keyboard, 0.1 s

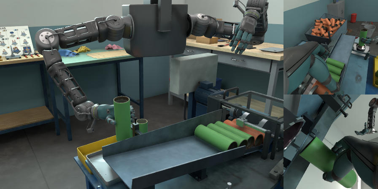R -76 399 838, 39 -13 -91, 91 -5 40, 53, tips 14 12 124, 21 80 125, 4 81 125, -12 82 121. L 394 161 1070, -39 91 12, 21 -4 98, 96, tips 15 12 123, 21 -106 124, 4 -106 125, -13 -107 122. Base. Camera 739, 0 33 94, 100 1 0

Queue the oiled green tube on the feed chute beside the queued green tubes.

R> d12 r9 s2 i4 q5 l1 x15
